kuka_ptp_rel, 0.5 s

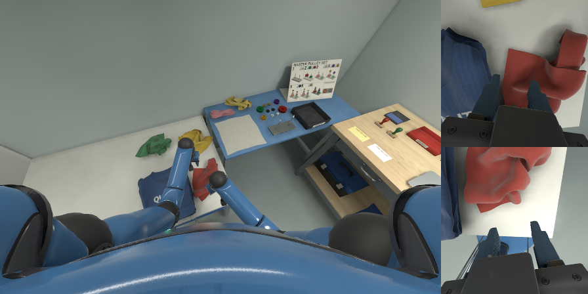R joints -44 -5 106 -2 -92 11, 346 28 950, 14 8 -99, 54 -84 1, 49. L joints -6 10 86 0 -94 7, 506 169 932, 3 0 -100, 2 -100 0, 44. Torso joints 844. Base. Head 0 57. Camera 100 0 1756, 54 0 -84, 0 -100 0

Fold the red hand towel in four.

R: PTP_REL {A1 -5.61, A2 2.97, A3 -11.25, A4 -0.21, A5 9.80, A6 -0.89}
R: GRIP(43.5)
L: PTP_REL {A1 -0.80, A2 2.63, A3 -10.60, A4 0.04, A5 7.08, A6 0.92}
